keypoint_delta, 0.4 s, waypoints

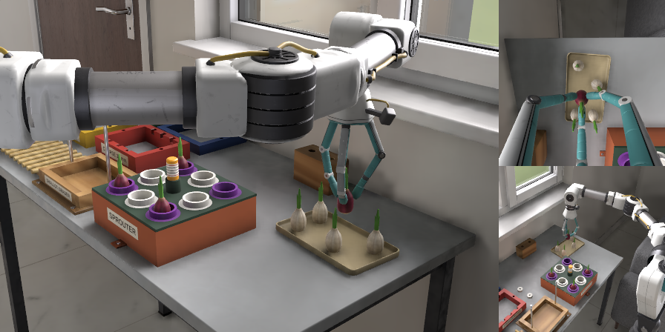R 179 504 1091, 1 100 0, -98 1 -18, 22, tips 0 -17 199, 14 8 200, -15 9 200. Base. Camera 605, 0 38 92, 100 0 0

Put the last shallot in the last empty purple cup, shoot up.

R333457543485500498513500503t500506498i491495497m509495497 B500500500
